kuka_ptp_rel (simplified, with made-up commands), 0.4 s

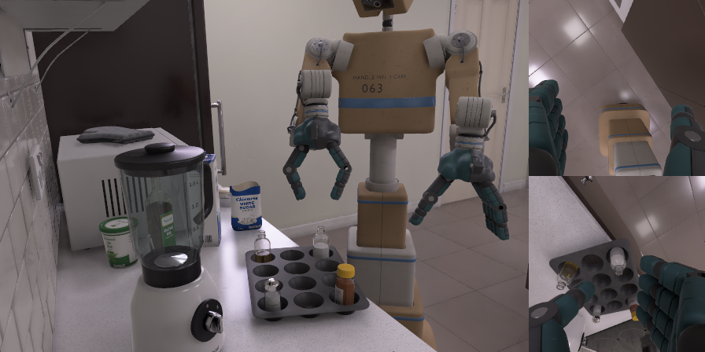R joints 42 9 87 12 -111 -77, 647 -188 1094, 28 5 -96, -1 100 5, 64, tips 0 -47 180, 43 43 183, 14 43 183, -14 43 183, -43 43 183. L joints 38 3 81 10 -109 104, 609 148 1012, 12 -9 -99, 1 -100 9, 156, tips 0 97 180, 43 -93 183, 14 -93 183, -14 -93 183, -43 -93 183. Torso joints 675. Camera 1676 -94 1409, -94 -21 -26, -21 98 -4

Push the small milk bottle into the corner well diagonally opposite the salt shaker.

R: PTP_REL {A1 0.22, A2 0.31, A3 0.96, A4 0.41, A5 -1.14, A6 0.29}
R: GRIP(64.3)
